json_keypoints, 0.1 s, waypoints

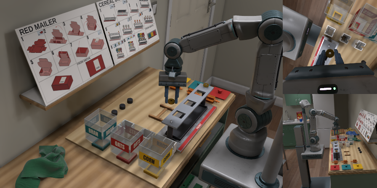R 369 139 259, -9 8 -99, 86 51 -3, 29. Base. Camera -115 1111 967, 46 -71 -54, -82 -57 4
{"arm": {"points": [379.4, 128.8, 377.9, 347.9, 126.2, 259.6, 389.7, 151.0, 257.9]}, "base": [0.0, 0.0, 0.000]}

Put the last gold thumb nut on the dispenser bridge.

{"arm": {"points": [372.1, 133.5, 307.3, 341.2, 136.8, 189.8, 368.3, 164.4, 189.8]}, "base": [-0.2, 0.0, 0.000]}
